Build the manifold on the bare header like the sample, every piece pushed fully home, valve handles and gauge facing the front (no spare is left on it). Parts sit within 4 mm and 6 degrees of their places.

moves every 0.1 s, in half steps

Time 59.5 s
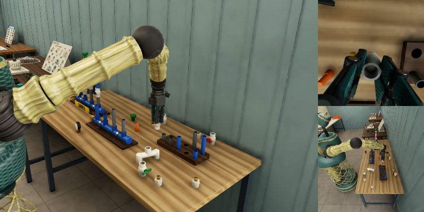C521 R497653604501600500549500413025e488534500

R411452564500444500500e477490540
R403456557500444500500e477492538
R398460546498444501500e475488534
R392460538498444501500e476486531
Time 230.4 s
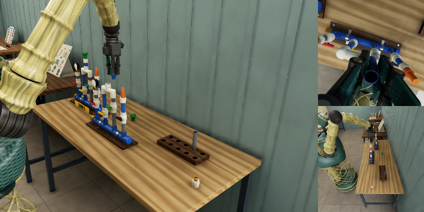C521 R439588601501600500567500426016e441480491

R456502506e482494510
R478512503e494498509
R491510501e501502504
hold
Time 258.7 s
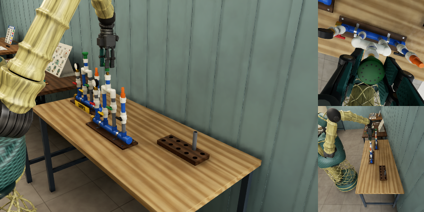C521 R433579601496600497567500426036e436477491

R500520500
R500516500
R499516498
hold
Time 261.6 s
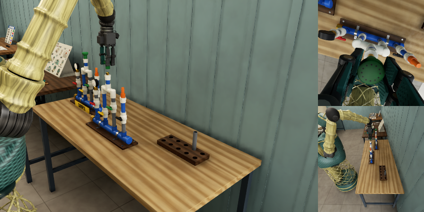C521 R433577602498600499567501426036e435476489

R496520498
R497520499
R497522499
R500520500
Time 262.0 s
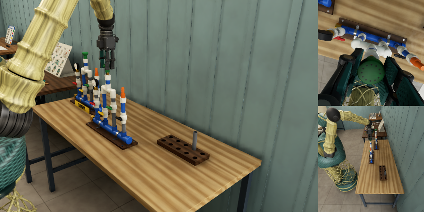C521 R433581602498600499567501426036e435477491

R500518500
R500516500
R500514500
R499516498
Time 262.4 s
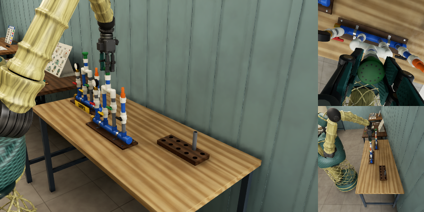C521 R433584602498600499567501426036e435477492

R500518500
R500516500500500500500
R500512500
R500508500
R500504500
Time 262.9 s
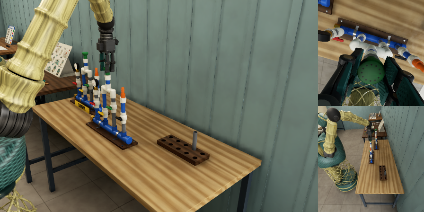C521 R433584601498600499567501426036e435477492

R500502500
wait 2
R500502500500500500510
R500502500500500500504
hold
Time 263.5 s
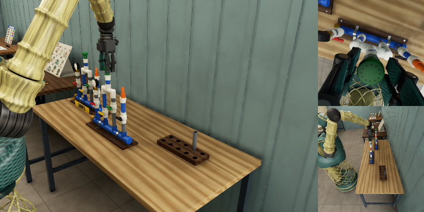C521 R433584601498600499567501426046e435477492

hold
hold
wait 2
R500500500500500500540
R500500500500500500540
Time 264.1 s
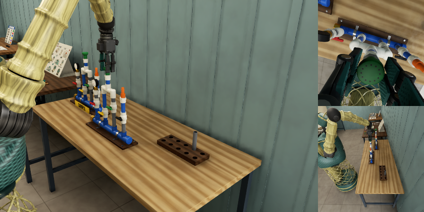C521 R433584601498600499567501426042e435477492

R498500501500500500540
R498500501500500500540
R499500498500500500529
hold
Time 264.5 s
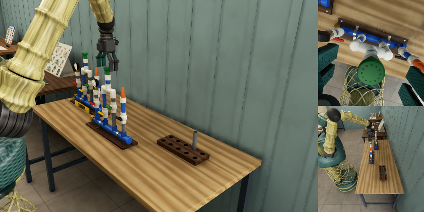C521 R433584601498600499567501426112e435477492

R500500500
hold
hold
hold
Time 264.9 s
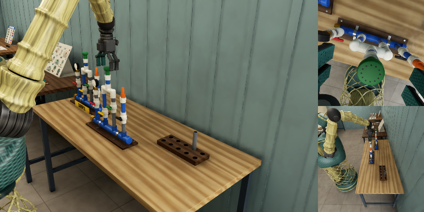C521 R433584602498600499567501426112e435477492

R500486500
R498470501
R496446498502504499500
R492426496503508498500
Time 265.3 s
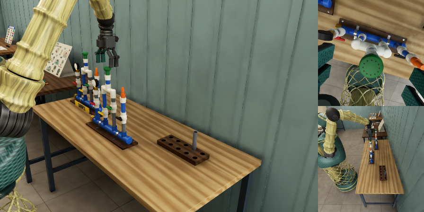C521 R433578601498600500566501425112e433475489

R477408484502512496500e463470457
R458404471504516495500e448464446
R435420455504518495500e438460436
R417442443504518495500e468474430
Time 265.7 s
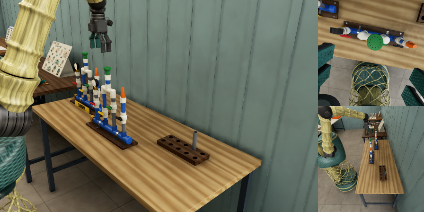C521 R424559595502600503557501418112e422468477

R408466437504516495500e517494430
R408486434504516495500e547508438
R407496433505518497500e556516451
R401498435505518497500e557520466
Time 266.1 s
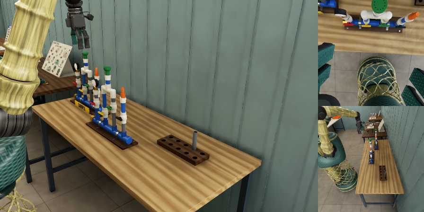C521 R404554581507600506545502411112e428468464

R405500437503516498500e551520479
R416502442503514498500e546520493
R430502451502512499500e542520505
R445502463502510499500e537520511
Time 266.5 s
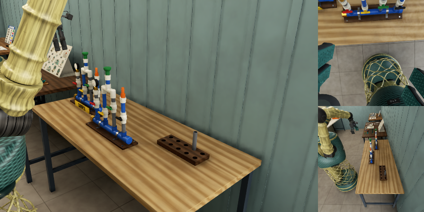C521 R385554568511599508535504407112e437471460

R464502476500506500500e529518514
R478502486498504501500e520512511
R489500495e512506506
Re507502503
